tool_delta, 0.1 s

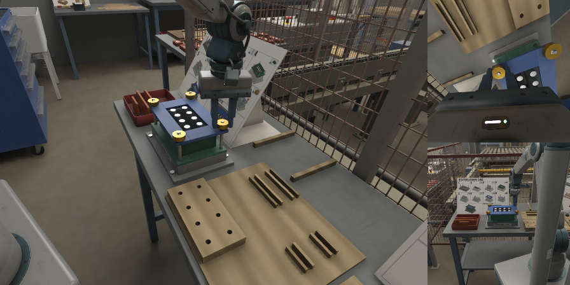R 31 309 529, 0 100 0, -99 0 -17, 27. Base. Camera 427, 2 57 82, 100 -3 0

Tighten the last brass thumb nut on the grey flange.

R500501500499501564491 B500500500
